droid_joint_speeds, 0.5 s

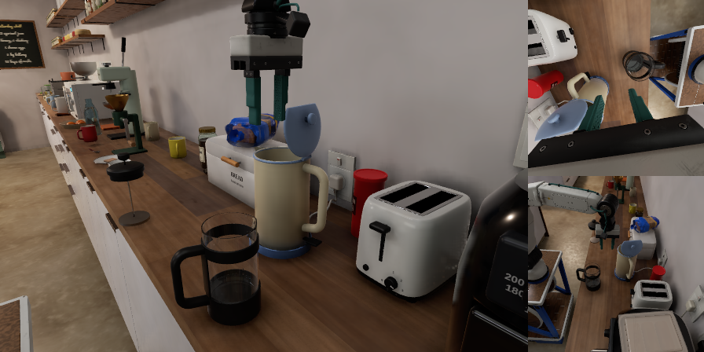R joints 12 9 82 1 90 -108, 761 -141 347, -1 3 -100, -100 -10 1, 44. Camera 439 -586 436, 54 77 -34, 81 -58 -2

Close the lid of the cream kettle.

[0.05, 0.77, -1.09, 0.51, 0.55, -0.13, 0.60]
